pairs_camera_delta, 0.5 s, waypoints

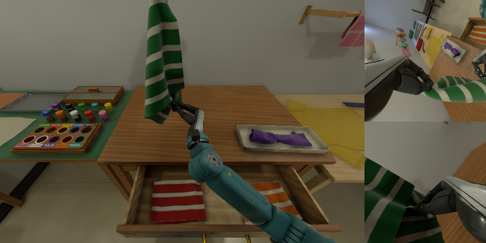R -18 -53 468, -75 -53 38, 65 -51 56, 0, tips 15 42 126, 21 52 126, 6 49 127. L -40 -280 279, 1 33 94, -100 0 1, 0, tips 15 -46 124, 23 -52 126, 3 -44 124. Base. Head 0 42. Camera 1307, 0 -74 -67

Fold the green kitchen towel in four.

R: position x=-3 y=+15 z=+5 rotation rx=-2.3 ry=-1.3 rz=-4.9 thumb thumb_x=+3 thumb_y=+35 thumb_z=-16 index index_x=-2 index_y=-23 index_z=-11 middle middle_x=-1 middle_y=-12 middle_z=-7 | L: position x=-14 y=+21 z=+3 rotation rx=+0.0 ry=+4.1 rz=+16.4 thumb thumb_x=+3 thumb_y=-27 thumb_z=-14 index index_x=-4 index_y=+21 index_z=-10 middle middle_x=+2 middle_y=+7 middle_z=-5
